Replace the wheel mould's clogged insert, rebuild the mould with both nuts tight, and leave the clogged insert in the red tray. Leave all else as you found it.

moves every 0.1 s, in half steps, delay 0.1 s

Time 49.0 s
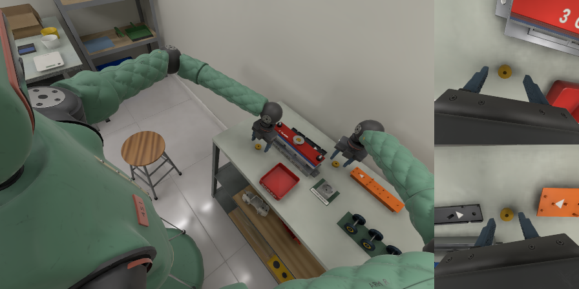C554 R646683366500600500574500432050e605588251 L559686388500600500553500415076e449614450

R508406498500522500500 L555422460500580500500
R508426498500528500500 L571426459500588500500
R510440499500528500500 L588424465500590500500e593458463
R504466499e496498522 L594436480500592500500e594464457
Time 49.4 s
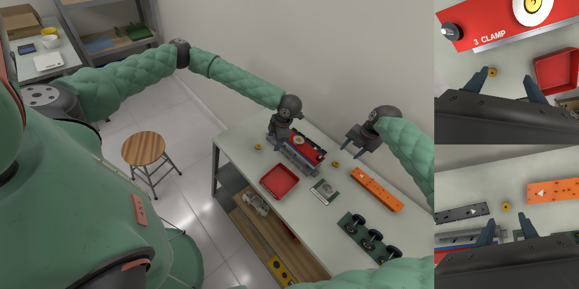C554 R647668366501600500560500420050e606581249 L573670380500600500496500400076e465605444

R499484498500506500500 L594450494500592500500e583472456
L585470510499590498500e571482458
R496498499 L570490516501588498500
L550514520501572498500
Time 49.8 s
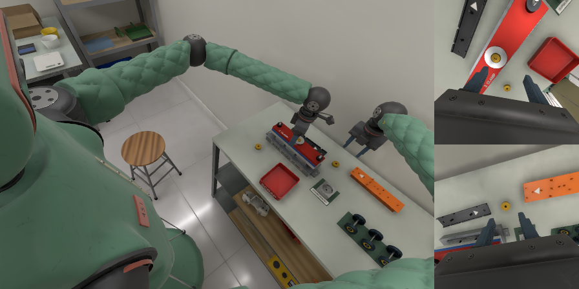C554 R648666366500600500558500419050e606579249 L591664381500600500436500423076e478599437

L537530518500554500500
L518554511500528500500
L506568505
L498570501501502498500e512540484
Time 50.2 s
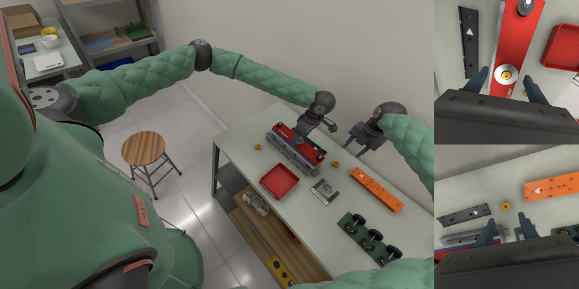C554 R648666366501600500558500419050e606579249 L597675384499600500419499442076e481604434

L498558501
L496542499
L496524499
L498508501
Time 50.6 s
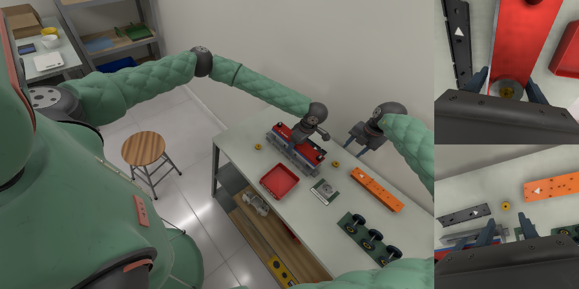C554 R648666366501600500558500419050e606579249 L597685384500600500419500442076e481608433

hold
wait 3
L496496501
hold
R496496501 L496496501
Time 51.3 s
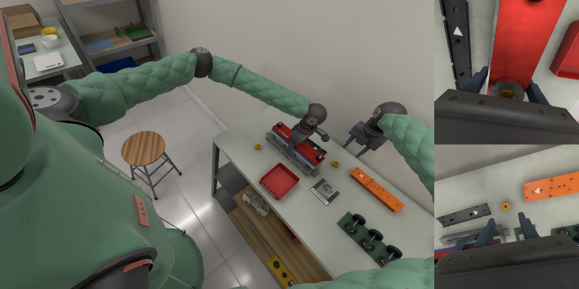C554 R648666366501600500558500419050e606579249 L597685384500600500419500442076e481609433

hold
hold
hold
R498496499500500500526 L496498501500500500468
hold
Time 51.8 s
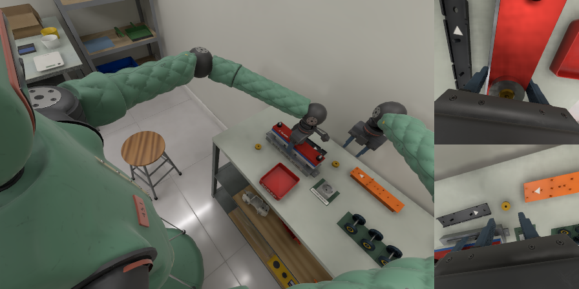C554 R648666366500600500558500419064e606579249 L597685384500600500419500442068e481609433

hold
L498496499
hold
L498494499
L498482499
L498464499
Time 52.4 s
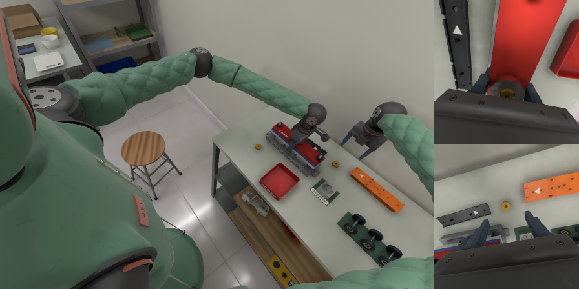C554 R648666366500600500558500419076e606579249 L597685384500600500419500442058e481609433

L498434501
L498406499e512464498
L498398499e512460498
L498392501e510460499
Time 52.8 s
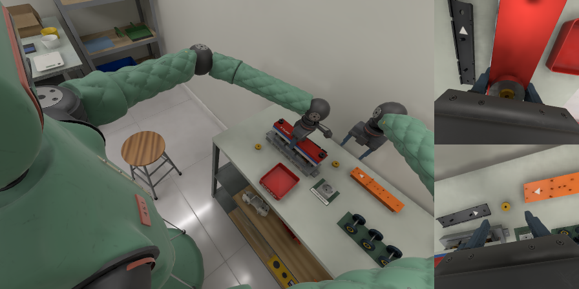C554 R648666366500600500558500419076e606579248 L597674384500600501419500442058e481602435

L496408516e506470500
L495426531e501480502
L491456553e492492507
R494496502 L487476569e486500510
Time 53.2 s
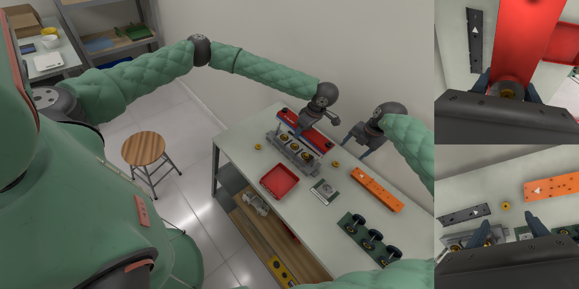C554 R648666366500600500558500419076e606578249 L596660390500600501419500442058e478596438

R482490503 L484486584e479502515
R469482507 L482484598e477502515
R453476510 L481482604e476498516
R438476515 L480484604e477504513
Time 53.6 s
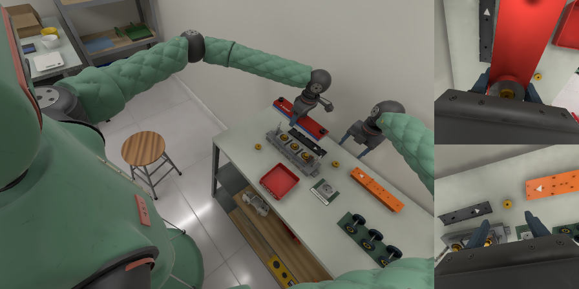C554 R642664368501600500558500419076e606577248 L593660410500600500419500442058e470596443

R420486518 L481484602e480506510
R407492524 L482484606e488498508
R401498524 L481486604e487504506
R403496523 L483486601e497504503
